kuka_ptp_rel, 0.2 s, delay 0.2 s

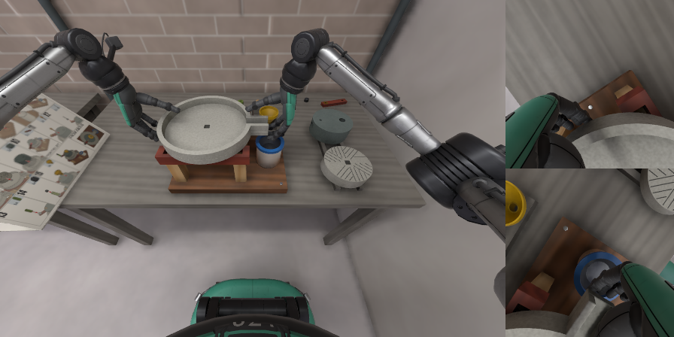R joints 77 26 -56 85 72 -96 144, 586 -24 195, 11 79 -61, -1 -61 -79, 82, tips 15 -5 124, 19 87 127, 4 98 125, -13 99 122, -27 97 106. L joints 78 54 -56 85 86 -93 120, 583 251 194, 9 -78 -62, 0 -62 78, 82, tips 15 5 125, 20 -86 127, 4 -98 125, -13 -99 122, -27 -98 106. Torso joints 195. Base. Head 0 42. Camera 164 1 513, 60 0 -80, 0 -100 0

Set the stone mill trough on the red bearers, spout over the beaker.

R: PTP_REL {A1 1.30, A2 -0.19, A3 0.56, A4 -0.73, A5 0.60, A6 -1.57, A7 -0.56}
R: GRIP(81.7)
R: SET_index({index_x 0.8, index_y 6.7, index_z -0.6})
L: PTP_REL {A1 1.27, A2 -0.27, A3 0.48, A4 -1.17, A5 0.23, A6 -1.58, A7 -0.59}
L: GRIP(79.6)
L: SET_index({index_x 0.6, index_y -5.5, index_z 0.1})
